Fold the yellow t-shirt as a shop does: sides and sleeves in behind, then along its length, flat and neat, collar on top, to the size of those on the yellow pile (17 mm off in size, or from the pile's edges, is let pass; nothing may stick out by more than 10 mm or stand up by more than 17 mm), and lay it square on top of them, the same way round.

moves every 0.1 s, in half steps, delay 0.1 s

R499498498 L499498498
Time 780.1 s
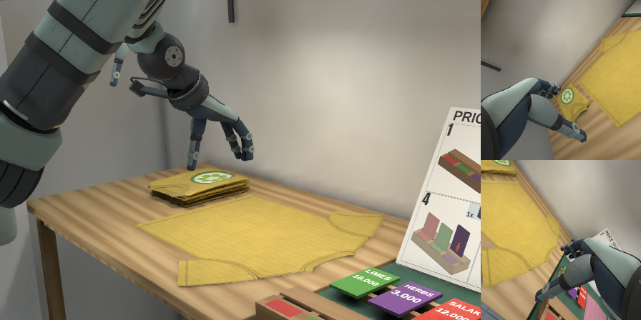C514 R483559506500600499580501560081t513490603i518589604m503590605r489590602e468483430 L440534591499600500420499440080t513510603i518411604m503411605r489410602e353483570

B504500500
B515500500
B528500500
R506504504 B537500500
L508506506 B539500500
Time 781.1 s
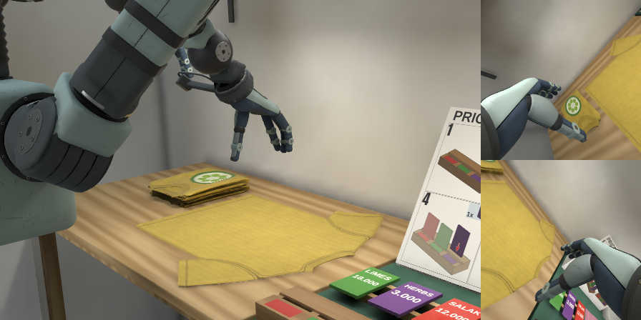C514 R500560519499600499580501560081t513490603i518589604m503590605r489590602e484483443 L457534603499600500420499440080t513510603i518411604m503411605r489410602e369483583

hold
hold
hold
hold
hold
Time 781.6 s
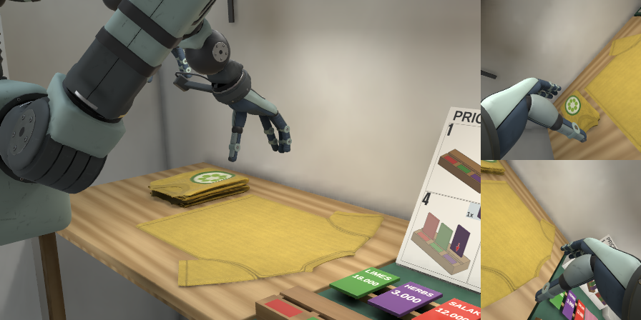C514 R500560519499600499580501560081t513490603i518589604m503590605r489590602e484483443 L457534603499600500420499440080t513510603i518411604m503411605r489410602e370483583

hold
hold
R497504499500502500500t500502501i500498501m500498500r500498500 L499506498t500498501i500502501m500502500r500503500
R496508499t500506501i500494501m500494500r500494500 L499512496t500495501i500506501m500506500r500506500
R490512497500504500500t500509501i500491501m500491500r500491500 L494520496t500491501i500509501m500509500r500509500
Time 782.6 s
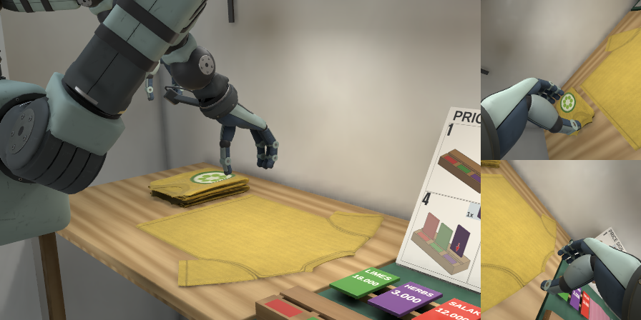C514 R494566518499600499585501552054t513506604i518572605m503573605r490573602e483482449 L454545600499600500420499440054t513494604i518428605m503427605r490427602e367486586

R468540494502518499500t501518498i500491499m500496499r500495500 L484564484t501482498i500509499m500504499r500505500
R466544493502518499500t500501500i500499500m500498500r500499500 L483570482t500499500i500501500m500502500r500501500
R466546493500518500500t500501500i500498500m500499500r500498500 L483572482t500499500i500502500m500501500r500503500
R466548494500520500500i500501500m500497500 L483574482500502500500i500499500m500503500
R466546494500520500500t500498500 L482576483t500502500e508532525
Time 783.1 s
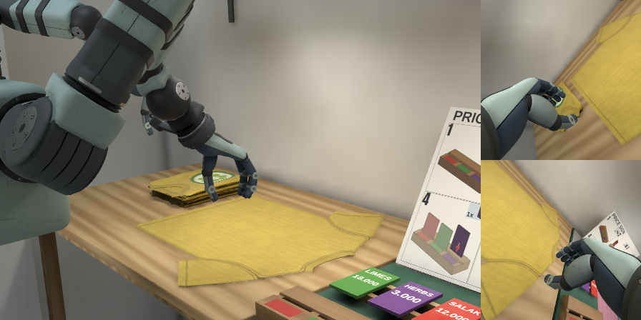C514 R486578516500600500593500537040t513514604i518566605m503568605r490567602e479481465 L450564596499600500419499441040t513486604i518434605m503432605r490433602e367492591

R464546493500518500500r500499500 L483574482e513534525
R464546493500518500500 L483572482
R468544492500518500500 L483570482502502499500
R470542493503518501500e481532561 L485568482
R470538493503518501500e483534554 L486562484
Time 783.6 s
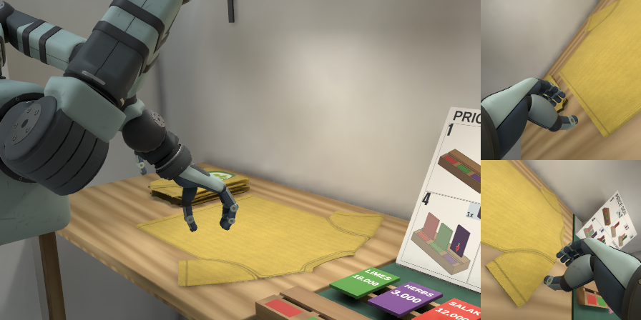C514 R477591515500600499598500521040t513513604i518566605m503566605r490566602e471486487 L445584592500600500418500442040t513487604i518434605m504434605r490434602e370500596

R475534494500516500500 L489556485
R477532495500512500500 L489550487
R479526494500510500500 L490542489
R484520495500510500500 L492534490
R490514495 L495522491
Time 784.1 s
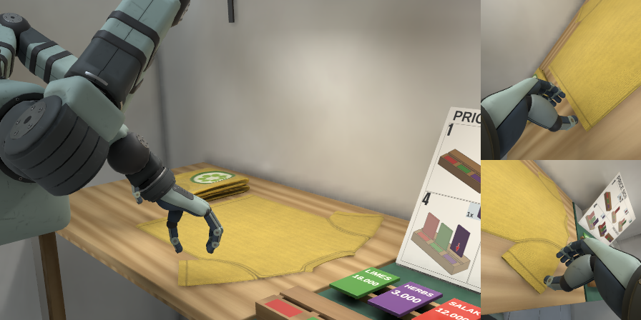C514 R470599514500600500600500508040t513513604i518566605m503566605r490566602e465494499 L442599589500600500418500442040t513487604i518434605m504434605r490434602e375507600

R494510496500504500500 L497512492
R497504497 L499506496
hold
hold
hold
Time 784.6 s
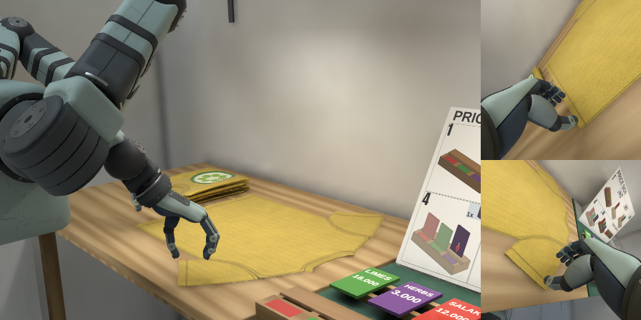C514 R469601514500600500600500505040t513513604i518566605m503566605r490566602e464496502 L441602588500600500418500442040t513487604i518434605m504434605r490434602e376509601

hold
L499496496
R499498496 L500496494
hold
hold
L499498498
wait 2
R501502496 L499500498
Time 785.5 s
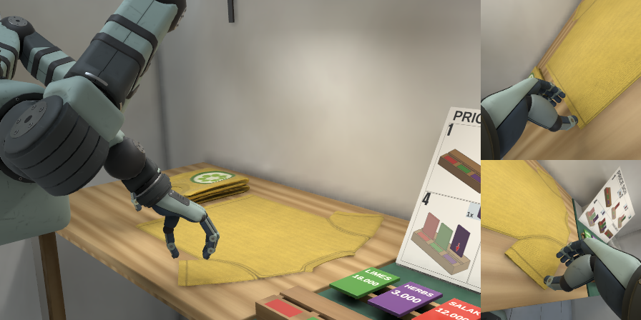C514 R469601514500600500600500505040t513513604i518566605m503566605r490566602e463496502 L442601588500600500418500442040t513487604i518434605m504434605r490434602e377508601

R501504496 L499502496
R499508498 L499508496
R499512498 L501512496500502500500
R501516496 L501516497
R501518496 L499518498
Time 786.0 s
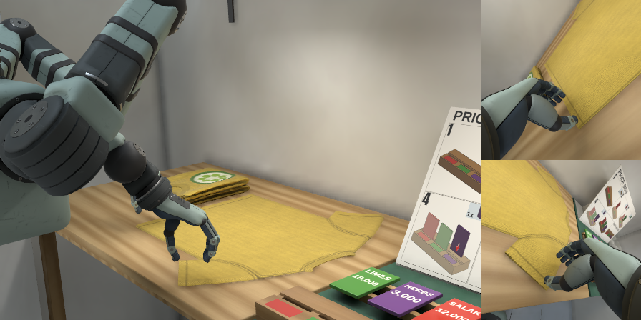C514 R469603514500600500600500505040t513513604i518566605m503566605r490566602e463498503 L442603587500600500418500443040t513487604i518434605m504434605r490434602e377510601

R501520497 L499518498
R501520497 L499518496
R501520496 L499520496
R499518496 L499520496
R501516497e513522506 L499516498
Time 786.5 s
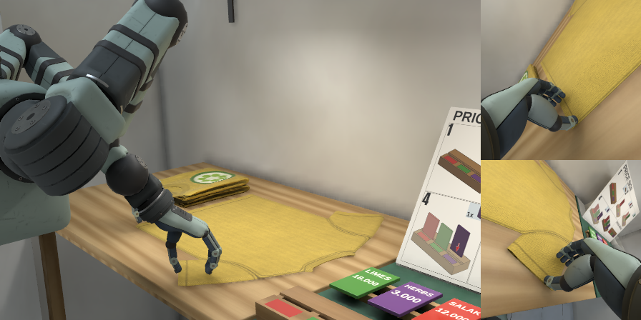C514 R470609514500600500600500505040t513513604i518566605m503566605r490566602e463503507 L441609587500600500418500443040t513487604i518434605m504434605r490434602e379513602

R501514497e518524504 L499512498
R501510496e512518504 L501508497
R499506496 L501504496
L499504496
Rm500500501 Lm500500501
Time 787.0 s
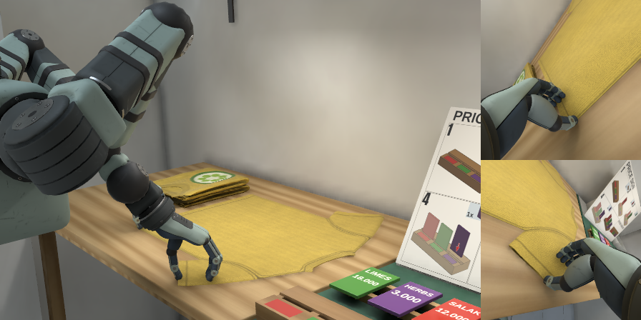C514 R470611514500600500600500505040t513513604i518566605m503565605r490566602e465507508 L441611587500600500418500443040t513487604i517434605m503435605r490434602e380515603

Ri500500501 Li500500501
Rt499500501
Rt499501501i500499501m500499501r500498500 Lt500499501i500501501m500501501r500502500
R501504497500500500500t500505500i500496500m500496500r500495500 L501502497500500500500t500495500i500504500m500504500r500505500
R503502497499500498500i500494500m500495500r500495500 L502500499501500497500i500506500m500505500
Rt500505500i500493500m500495500r500495500 L502500499t500495500i500506500m500505500r500505500
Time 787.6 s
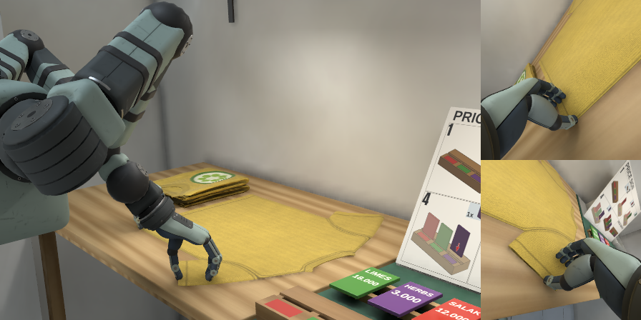C514 R470611514501600500600499505037t513514605i518564606m504564605r490563602e465507508 L442611588501600501418502442036t513485605i517437606m503437605r490437602e380516603

R503502497t500505500i500493500m500495500r500495500 L502500499t500496500i500506500m500505500r500505500
R503502497i500493499m500495500r500495500 L502500499t500496500i500507500m500505500r500505500
R504504499t500505500i500493499m500495500r500495500 L502500499t500496500i500507500m500505500r500505500e501508502
R504504499t500505500i500493500m500495500r500495500 L502500499t500496500i500507500m500505500r500505500
R504502499t500505500i500495500m500495500r500495500 L502502499t500496500i500507499m500505500r500505500
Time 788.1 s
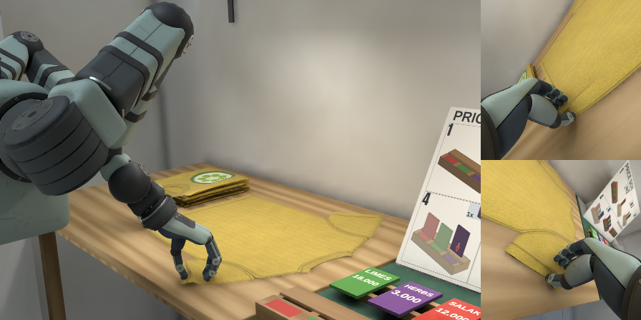C514 R471611514501600500600499505025t512518605i518554605m504556605r490556602e466506508 L443611588502600501418502442022t513479605i517445606m503444605r490444602e379516603

R506502498t500506500i500495500m500495500r500495500 L504502499t500495500i500508499m500505500r500505500
R506504498t500506500i500494500m500495500r500494500 L504502499t500495500i500507499m500505500r500505500
R503504497t500506500i500494500m500495500r500494500 L502500499t500495500i500506500m500505500r500505500
R503502497t501507500i500494500m500495500r500494500 L502500499t500495500i500505500m500505500r500505500
R504504499t501507500i500493499m500495500r500494500 Lt500494500i500506500m500505500r500505500
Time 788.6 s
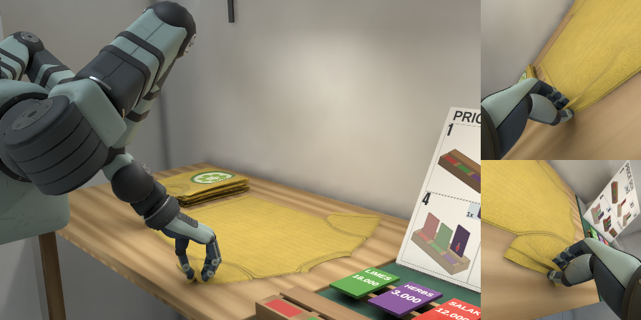C514 R472611514501600500600499505011t512524605i518547606m504549605r490548603e466506507 L444611589502600501418502443008t513473605i517453606m503452605r490452602e380517603

R504504499t500507499i500493498m500495500r500494500 L504502499t499494500i500506499m500505500r500505500
R503504497t501503499i500493498m500495500r500494500 L504502501t499493499i500507498m500505500r500506500
R506504498m500495500r500495499 Lm500505500r500506500
Rm500495500 L502502499t500497499m500506500r500505500
Rt501510498m500498499 Lt501489497i499505498m500502499
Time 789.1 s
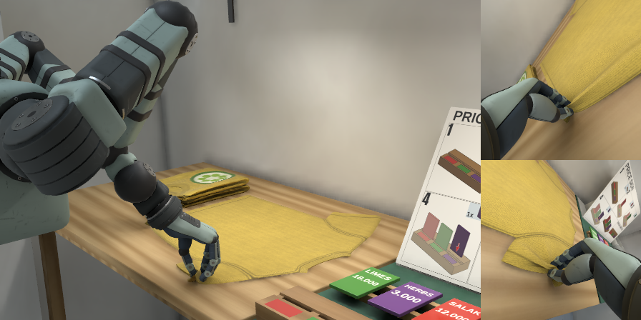C514 R473611514501600500600499505003t512525605i518540605m504542606r490540602e467506507 L444611589502600501418502442001t513471606i518457606m503458606r489460603e380517603

Rt503526491i498490495m500494496r500499500 Lt503474489i498513494m501506496
Rt505538481i497482490m501491494 Lt505462479i497521489m501509493
Rt505540477i496479487m501489493 Lt506460476i497523487m501511493
Rm502490494 Lt506461476
Ri496477487m502491495 Li496522487
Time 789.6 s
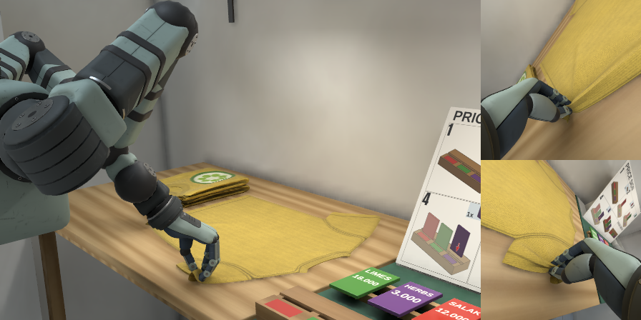C514 R474611514501600500600499505000t513530605i518541605m503539604r489538602e467506507 L445611589502600501418502443000t512468605i519458605m504458605r490462603e380517603

Li497523487
hold
Rt505539477m501489494
hold
R502498499501498502500 L500498500501500502500
R504492501501494502500 L502496499499500503500
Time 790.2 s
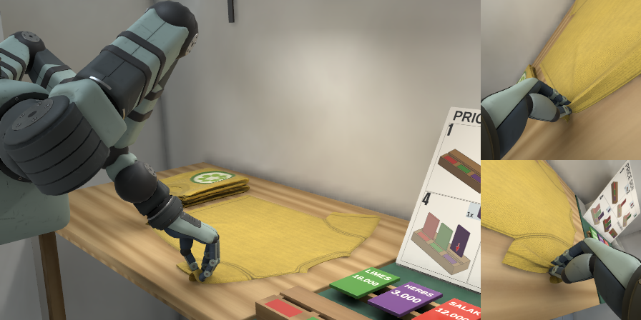C514 R474611514501600500600499506000t513530605i518541605m503539605r490538602e467506507 L445611589502600501418502443000t511468605i518458605m504458605r490462603e380517603

R507488502501494502500 L504494499499500503500
R508484504501492504500 L502490499499500503500
R510482503499492504500 L503488501497500505500
R510480505499490504500 L504488501497500505500
R513478506499490504500 L506490500497500505500
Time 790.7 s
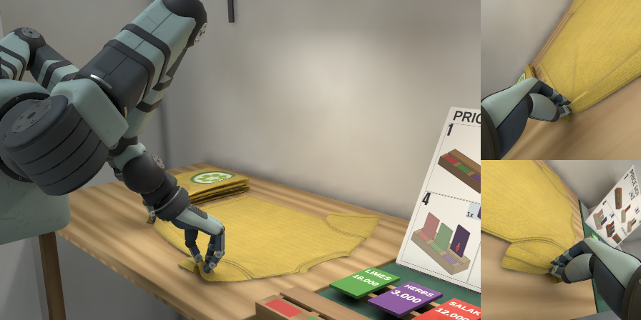C514 R476607515498600500599502512000t513530605i518541605m503539605r490538602e471502502 L445610590498600499418498443000t511468605i518458605m504458605r490462603e381515602

R513478506499490504500 L504490501496500506500
R513478508499490504500 L504488501496500506500
R515478508499488504500 L505488503496500506500
R516478509500488506500 L505490503496500506500
R518476509500488506500 L507490502496500506500
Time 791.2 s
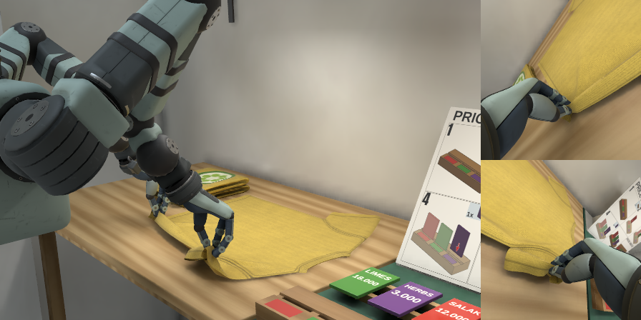C514 R480602518494600498597507523000t513530605i518541605m503539605r490538602e477496492 L447607591493600495418491443000t511468605i518458605m504458605r490462603e382512601

R518474511498486507500 L507488502496500506500
R518474511497486505500 L507488502496500508500
R521476512499488504500 L508490504496500508500
R521476512500488506500 L508492504496500508500
R521478512497486505500 L508492504496500506500
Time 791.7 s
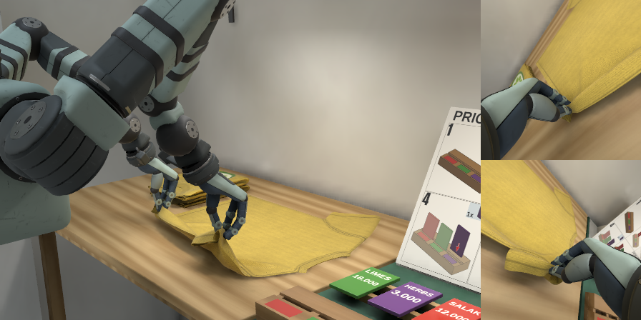C514 R485595522488599496593513534000t513530605i518541605m503539605r490538602e483492481 L448605592486599490419483444000t511468605i518458605m504458605r490462603e384509600

R519478513497486505500e519502468 L508490504496500506500
R519480513497486505500 L506490504496500508500
R519482513497488505500 L508490504496498508500
R518484511497488505500 L507492502494500506500
R516486511497488505500 L505492503494500506500
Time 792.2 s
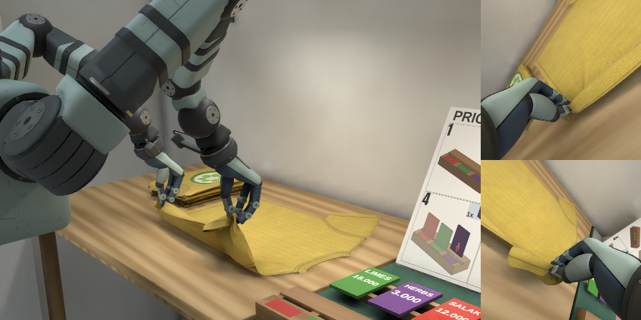C514 R490590526484598491587518545000t513530605i518541605m503539605r490538602e487491472 L451603594480597486421475444000t511468605i518458605m504458605r490462603e387508599

R516486511499490504500 L505494503496500506500
R516486511499490503500 L505494503497500505500
R516488509499490503500 L505494503497500505500
R513490508499492503500 L505494503496500506500
R513492506499492503500 L503496503496500506500
